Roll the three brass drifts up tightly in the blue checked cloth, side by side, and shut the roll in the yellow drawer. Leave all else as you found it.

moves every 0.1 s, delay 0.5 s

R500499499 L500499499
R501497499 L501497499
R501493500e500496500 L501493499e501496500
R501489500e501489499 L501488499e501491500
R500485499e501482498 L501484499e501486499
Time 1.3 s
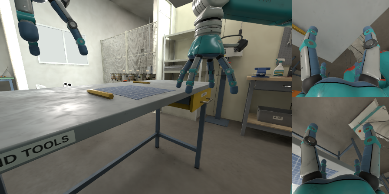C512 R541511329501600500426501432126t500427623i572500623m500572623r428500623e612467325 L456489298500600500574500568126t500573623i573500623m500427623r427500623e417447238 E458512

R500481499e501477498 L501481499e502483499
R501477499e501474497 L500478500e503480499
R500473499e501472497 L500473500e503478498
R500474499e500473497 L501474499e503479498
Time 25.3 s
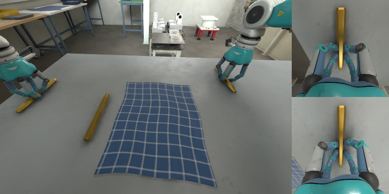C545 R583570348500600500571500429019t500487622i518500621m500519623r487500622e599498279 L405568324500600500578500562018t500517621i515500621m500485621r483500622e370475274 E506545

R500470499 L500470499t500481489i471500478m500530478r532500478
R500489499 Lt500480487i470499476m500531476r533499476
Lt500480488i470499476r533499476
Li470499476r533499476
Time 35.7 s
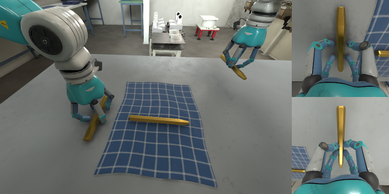C545 R583555347500600500570500429014t500489621i517500622m500516622r488500622e605492279 L465568302500600500576500566044t500528623i529500623m500471623r470500623e400485296 E506545

Rt498517490i470502476m495466474r529502477 Li495500500m500505500r504500500
Rt498516490i470502476m495466474r529502477 Lt500498500i499500500m500501500r501500500
Rt498516490i470502476m494466474r529502477 Lt500488495i486500493m500514493r514500494
Rt498516490i470502476m494466474r529502477 Lt500479489i472500483m500527483r527500484
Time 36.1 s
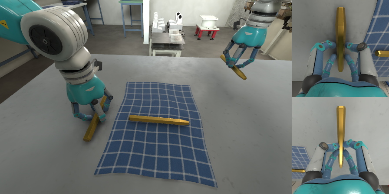C545 R583555347500600500570500429014t500489621i517500622m500516622r488500622e605492279 L466568302500600500576500566033t500523623i523500623m500477623r475500623e400485296 E506545

Rt498516490i470502476m494466474r529502477 L500497499t500474484i465500474m500535474r535500476
Rt498516490i470502476m494466474r529502477 L499492499t500480489i472500481m500528481r528500482
Rt498516490i471502476m494466474r529502477 L500481499i471500480m500529480r529500481
Rt498516490i471502476m494466474r529502477 L501467499i470500479m500530479r530500480
Rt498516490i471502476m494466474r529502477 L501459499t500481489i469500478m500531478r531500479
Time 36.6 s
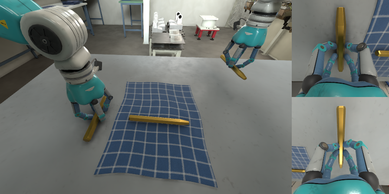C545 R583555347500600500570500429014t500489621i517500622m500516622r488500622e605492279 L465568302500600500576500566026t500521622i519500622m500482622r479500622e400485296 E506545

Rt498516490i471502477m494466474r529503478 L500471499
Rt498516490i471502477m494466474r529503478 L500488499
Rt498516490i471502476m494466474r529503477
Rt498516490i471502476m494466474r529503477 Li469499477m500531477r531499478
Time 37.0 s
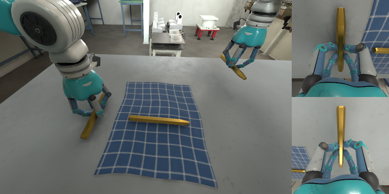C545 R583555347500600500570500429014t500489621i517500621m500516622r488500622e605492278 L465563302500600500576500566021t500517621i517500622m500483621r481500621e399483296 E506545

Rt498516490i471502476m494466474r529503477 L501498498500499500500
Rt498516490i471502477m494466474r529503478 L507498494500492500500
Rt498516490i471503477m494466474r529503478 L514497490500485500500e513504505
Rt498516490i471503476m494466474r529503477 L518497489500482500500i469499477r531499478e516505506
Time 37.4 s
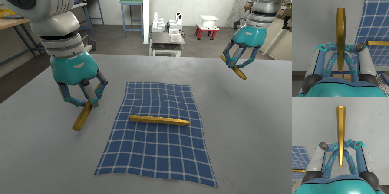C545 R583555347500600500570500429014t500489621i517500621m500516622r488500622e605492278 L465554302500600500576500566021t500517621i517500622m500483622r481500621e397477296 E506545

Rt498516490i471503476m494466474r529503477 L518497488500481500500i469499477r531499478
Rt498516490i471503476m494466474r529503477 L517498488500481500500i469498477r531498478
Rt498516490i471503477m494466474r529503478 L517498488500482500500i469498477r531498478
Rt498516490i471503477m494466474r529503478 L518497488500482500500i469498477r531498478
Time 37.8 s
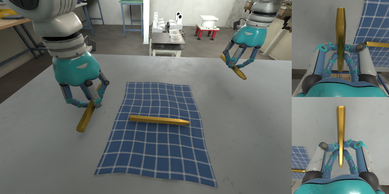C545 R583555347500600500570500429014t500489621i517500621m500516622r488500622e605492278 L468554300500600500570500572021t500517621i517500622m500483622r481500621e398477297 E506545

Rt498516490i471503477m494466474r529503478 L518497488500481500500i469498476r531498478
Rt498516490i471503476m494466474r529503477 L517498488500481500500i469498476r531498478
Rt498516490i471503476m494466474r529503477 L517498488500482500500i469498477r531498478
Rt498516490i471503477m494466474r529503478 L517497488500482500500i469498477r531498478
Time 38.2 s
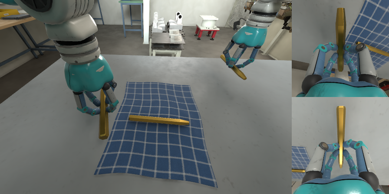C545 R583555347500600500570500429014t500489621i517500621m500516622r488500622e605492278 L475554296500600500546500589021t500517621i517500622m500483622r481500621e405481299 E506545

Rt498516490i471503477m494466474r529503478 L518497488501481500500i469498477r531498478
Rt498516490i471503477m494466474r529503478 L518498488501481500500i469498477r531497478
Rt498516490i471503476m494466474r529503477 L517498488500481500500i469497477r531497478
Rt498516490i471503476m493466474r529503477 L517498488500482500500i469497477r531497478
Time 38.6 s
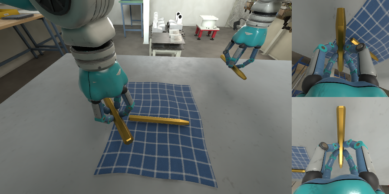C545 R583555347500600500570500429014t500489621i517500621m500516622r488500622e605492278 L483554291500600500519500598021t500517621i517500622m500483622r481500621e412485300 E506545

Rt498516490i471503477m493466474r529503478 L517497488500482500500i469497477r531497478
Rt498516490i471503477m493466474r529503478 L518497488500481500500i469497476r531497477
Rt498516491i471503477m493466474r529503478 L517498489500481500500i469497476r531497477e520507498
Rt498516491i471503477m493466474r529503478 L516499489500481500500i469497476r531497477e519507497
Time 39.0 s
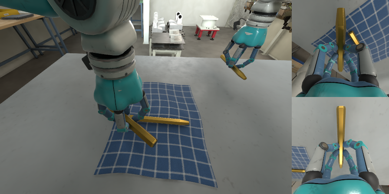C545 R583555347500600500570500429014t500489621i517500621m500516622r488500622e605492278 L491554286500600500491500600021t500517621i517500622m500483622r481500621e420490301 E506545

Rt498516490i471503477m493466474r529503478 L514500490500482500500t500482490i469497476m500531476r531497477e516508496
Rt498516490i471503477m493466474r528503478 L514504489500484500500i469497476r531497477
Rt498516490i471503477m493466474r528503478 L514511490500487500500i469497476r531497477
Rt498516490i471503477m493466474r529503478 L509521494500493500500i469497476r531497477
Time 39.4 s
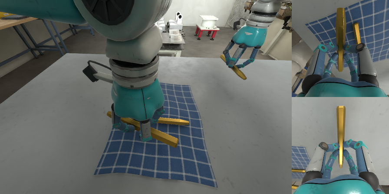C545 R583555347500600500570500429014t500489621i517500621m500516622r488500622e605492278 L499554282500600500463500593021t500517621i517500622m500483622r481500621e428494300 E506545

Rt498516490i471503477m493466474r529503478 L503526497i469497476r531497477
Rt498516490i471503477m493466474r529503478 L499517498i469497476m500532476r531497477
Rt498516490i471503477m493466474r529503478 L499504499i469496476r532496477
Rt498516490i471503477m493466474r529503478 L500498499i469496476r532496477
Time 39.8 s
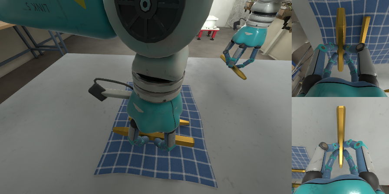C545 R583555347500600500570500429014t500489622i517500621m500516622r488500622e605492279 L506556277500600500440500580021t500517621i516500622m500483622r481500621e436498298 E506545

Rt498516490i471503477m493466474r529503478 Li469496476r532496477
R498497497500501500500t498516490i471503477m493466474r529503478 Li469496476r532496477
R487497489500508500500t498516490i471503477m493466474r529503478 L498501499i469496476r532496477
R476498480500515500500t498516490i471503477m493466474r529503478e506511493 L497505499t500487493i475498483m500526483r525498484
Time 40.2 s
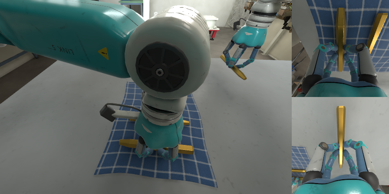C545 R583555347500600500570500429014t500489622i517500621m500516622r488500622e605492278 L507565276500600499437500577021t500517621i516500622m500483622r481500621e438504295 E506545

R471498476499518500500t498516490i471503477m493466474r528503478 L498504499t500495498i491499496m500510496r509499496
R471497475499519500500t498516490i471503477m493466474r528503478 Lt500501500i501500500m500499500r499500500
R471498475500519500500t498516490i471503477m493466474r528503478 Lt500502500i502500500m500498500r498500500
R471498476500519500500t498516490i471503477m493466474r529503478 L499495499t500503500i503500500m500497500r497500500
R471498476499519500500t498516490i471503477m493466474r529503478 L497484499t500503500i504500500m500496500r496500500
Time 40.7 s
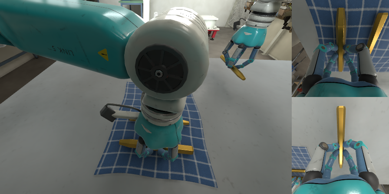C545 R580555346500600500567500426014t500489622i517500621m500516622r488500622e606492278 L507566277500600500437500578021t500517621i516500622m500483622r481500621e438504295 E506545

R471498476499519500500t498516490i472503477m493466474r528503478 L492471501
R470498476499518500500t498516491i472503477m493466474r528503479 L482469508t500511501i513500501m500487501r489500501
R470498476500518500500t498515491i472503477m493466474r528503479 L472473514t500511501i513500501m500487501
R470499475500519500500t498515490i472503477m493466474r529503478 L465483522r491500501
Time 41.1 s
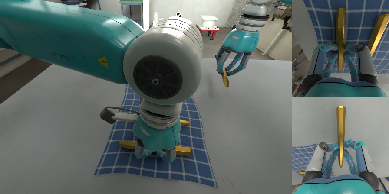C545 R568555335500600500543500410014t500489622i517500621m500516622r488500622e608497274 L507567277500600500437500578024t500520621i518500622m500482622r480500622e437505295 E506545

R470498475499519500500t498516490i472503477m492466474r528503478 L463493527t500505501i506500500m500494500
R471498475499519500500t498516491i472503477m492466474r528503479e485517497 L462497529
R471498476499519500500t498515491i472503477m492466474r528503479e484516497 L462497529
R470498476499519500500t498515491i472503477m492466474r528503479e486507502 L463497529r499500500
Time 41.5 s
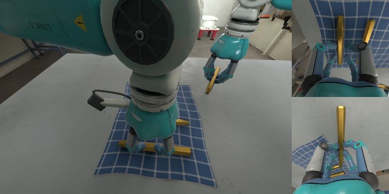C545 R555555325500600500516500401014t500489622i517500621m500516622r488500622e606502273 L503558278500600500437500578034t500524622i523500622m500477622r475500622e433500298 E506545

R470498476500518500500t498516490i472503477m492466474r528503479e487502505 L463498529
R470498476500518500500t498516491i472503477m492466474r528503479e487500506 L462498529
R471498476499519500500t498516491i472503477m492466474r528503479e485501505 L462497529
R471498476499519500500t498515491i472503477m492466474r528503479e483499507 L462497529
